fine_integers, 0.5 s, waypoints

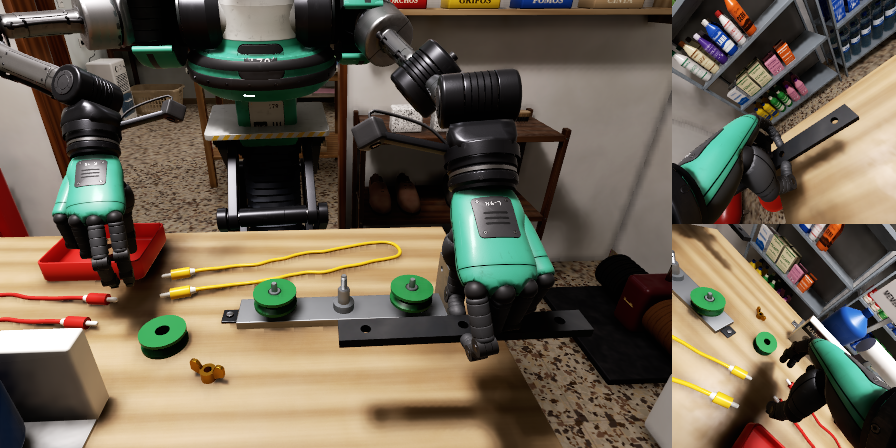R 530 -181 74, 0 0 -100, 99 13 0, 63, tips 15 8 124, 24 86 125, 6 85 125, -10 41 64, -22 40 57. L 747 191 101, 0 0 -100, -100 9 0, 11, tips 17 -28 107, 18 -64 108, 7 -45 63, -10 -43 56, -22 -42 51. Base. Camera 1021 36 383, -87 11 -49, 13 99 0
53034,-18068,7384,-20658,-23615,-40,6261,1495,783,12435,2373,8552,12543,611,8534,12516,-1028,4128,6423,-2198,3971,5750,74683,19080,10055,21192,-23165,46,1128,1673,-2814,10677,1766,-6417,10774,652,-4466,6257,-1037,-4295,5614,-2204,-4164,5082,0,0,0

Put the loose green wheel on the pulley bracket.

60959,-13067,6859,-22976,-21455,-19,6297,1511,780,12437,2371,8571,12543,608,8552,12518,-1027,4029,6583,-2098,3965,5913,74664,19081,10081,21182,-23162,49,0,1612,-3348,10455,1944,-5483,10260,653,-4419,6281,-1071,-4243,5579,-2152,-4120,5136,-15,-4,-2
